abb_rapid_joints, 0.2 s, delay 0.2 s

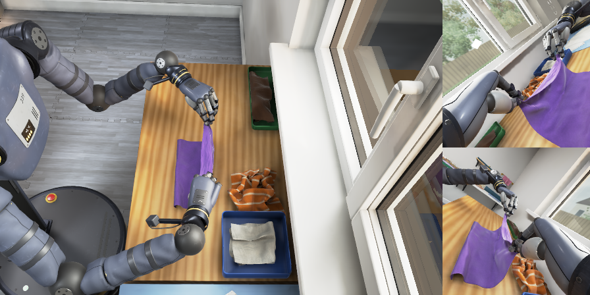R joints 37 25 -20 84 99 -71 -61, 577 -82 866, 12 61 -79, 15 77 62, 0, tips 10 53 122, 20 42 122, 0 56 127, -11 43 119, -27 49 110. L joints 21 13 2 109 -122 69 147, 585 141 886, 42 -41 -81, -58 57 -59, 0, tips 13 -46 123, 22 -51 126, 9 -54 128, -11 -43 120, -28 -49 109. Torso joints 591. Base. Camera 577 -668 1846, 4 59 -80, 100 0 5
T_ROB_R: MoveAbsJ [36.5,24.8,-20.4,83.6,98.9,-70.5,-61.1], vmax, fine, tool0;
T_ROB_R: g_MoveTo 0.0;
T_ROB_R: Set_thumb [10.2,52.7,121.6];
T_ROB_R: Set_index [20.3,41.7,122.3];
T_ROB_R: Set_middle [-0.2,56.4,127.3];
T_ROB_R: Set_ring [-11.4,43.2,119.2];
T_ROB_R: Set_little [-27.3,48.9,109.5];
T_ROB_L: MoveAbsJ [21.0,12.9,2.0,109.1,-122.4,68.9,147.0], vmax, fine, tool0;
T_ROB_L: g_MoveTo 0.0;
T_ROB_L: Set_thumb [13.1,-46.4,123.4];
T_ROB_L: Set_index [22.2,-50.8,125.8];
T_ROB_L: Set_middle [8.7,-53.7,127.9];
T_ROB_L: Set_ring [-11.2,-43.2,119.7];
T_ROB_L: Set_little [-27.7,-48.8,109.4];
Set_torso [591.0];
Set_base [0.0,0.0,0.0];

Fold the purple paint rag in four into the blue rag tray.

T_ROB_R: MoveAbsJ [36.4,25.3,-20.2,84.9,98.8,-70.5,-60.0], vmax, fine, tool0;
T_ROB_R: Set_thumb [20.0,82.6,103.2];
T_ROB_R: Set_index [18.6,27.5,114.2];
T_ROB_R: Set_middle [4.6,40.2,119.3];
T_ROB_R: Set_ring [-11.7,42.7,118.9];
T_ROB_R: Set_little [-27.1,49.7,109.5];
T_ROB_L: MoveAbsJ [21.2,13.1,2.1,110.2,-122.6,69.6,148.0], vmax, fine, tool0;
T_ROB_L: Set_thumb [20.4,-81.4,102.4];
T_ROB_L: Set_index [18.5,-26.8,113.9];
T_ROB_L: Set_middle [4.7,-38.2,119.2];
T_ROB_L: Set_little [-27.7,-48.7,109.4];
Set_base [0.1,0.0,0.0];
